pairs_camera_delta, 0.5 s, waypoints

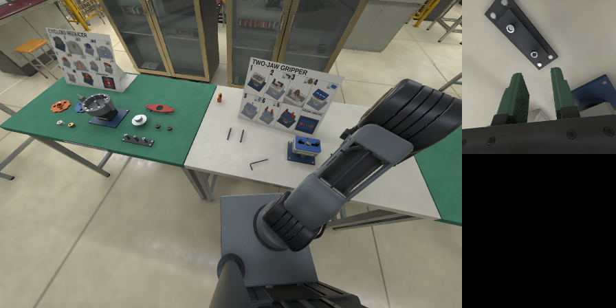R 508 -23 692, 4 51 86, -67 65 -36, 30. Base. Camera 661, 0 -51 -86

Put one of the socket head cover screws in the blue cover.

position x=+9 y=+10 z=+15 rotation rx=+1.0 ry=-1.2 rz=+1.9 | base forward=+0 left=+0 turn_left=+0.0
